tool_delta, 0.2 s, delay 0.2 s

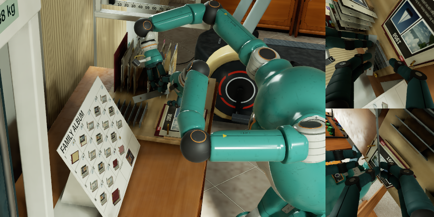R 45 964 1683, 33 79 -51, -44 61 66, 0, tips 0 -7 145, 12 7 146, -12 6 146. L 61 946 1610, -39 73 57, 47 69 -56, 39, tips 0 30 146, 12 -26 147, -12 -26 147. Base. Camera 1104, 3 53 85, 100 -5 0

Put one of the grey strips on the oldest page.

R490488505506502506501t500520488i500484492m500483492 L482484508513506513485t500493498i500506498m500506498
